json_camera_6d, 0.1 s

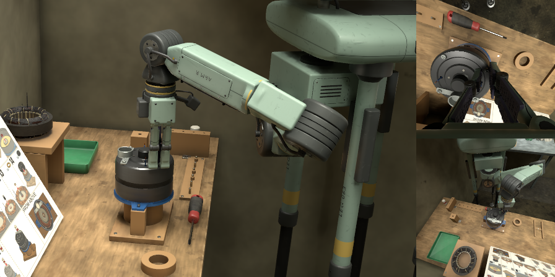R -109 43 1501, -6 93 36, 25 36 -90, 14. Base. Camera 768, 6 -93 -36
{"arm": {"position": [-0.109, 0.043, 1.501], "rotation": [0.966, -0.036, 0.256, 0.251, 0.363, -0.897], "gripper": 0.014}, "base": [0.000, 0.000, 0.000]}

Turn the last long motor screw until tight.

{"arm": {"position": [-0.108, 0.045, 1.498], "rotation": [0.726, -0.207, 0.656, 0.686, 0.300, -0.663], "gripper": 0.014}, "base": [0.000, 0.000, 0.000]}
